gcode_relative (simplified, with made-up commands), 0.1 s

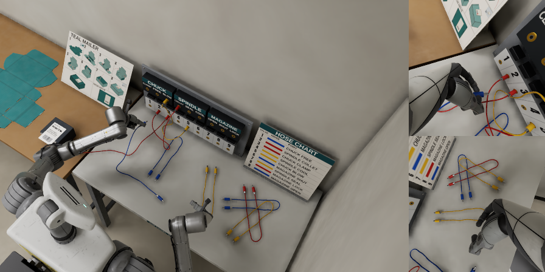R 514 -220 130, 48 69 -55, 18 -68 -71, 11, tips 16 31 122, 18 70 123, 7 47 80, -11 43 71. L 733 238 118, 47 -64 -61, -19 -75 64, 0, tips 18 -38 122, 20 -62 124, 7 -48 68, -11 -46 60. Base. Camera -95 -479 1715, 50 22 -84, 52 -85 8

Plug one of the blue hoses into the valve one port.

T1 G91 G1 X0.0 Y0.0 Z0.0 A0.0 B0.0 C0.0 S11.1
T2 G91 G1 X13.5 Y17.0 Z-8.1 A-2.4 B0.6 C3.3 S0.3
